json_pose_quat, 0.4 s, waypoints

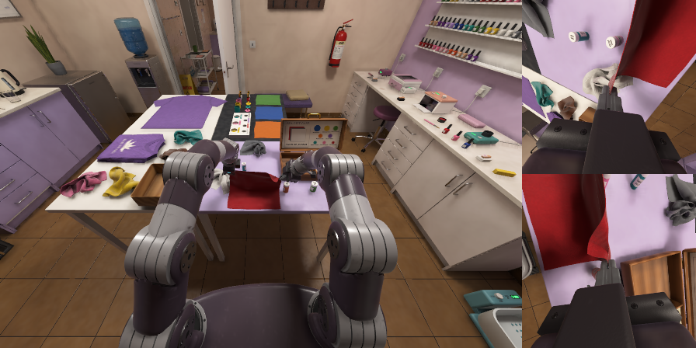R 624 -155 902, 40 35 -85, 91 -6 41, 2. L 640 106 949, 40 11 -91, -91 6 -40, 2. Base. Camera 25 -6 1541, 70 -4 -71, -6 -100 0
{"right": {"position": [0.624, -0.155, 0.902], "rotation": [0.023, 0.674, 0.685, 0.275], "gripper": 0.002}, "left": {"position": [0.640, 0.106, 0.949], "rotation": [0.189, -0.678, 0.703, -0.102], "gripper": 0.002}, "base": [0.000, 0.000, 0.000]}

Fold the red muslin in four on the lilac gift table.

{"right": {"position": [0.616, -0.154, 0.898], "rotation": [0.023, 0.674, 0.686, 0.274], "gripper": 0.003}, "left": {"position": [0.631, 0.107, 0.944], "gripper": 0.000}}
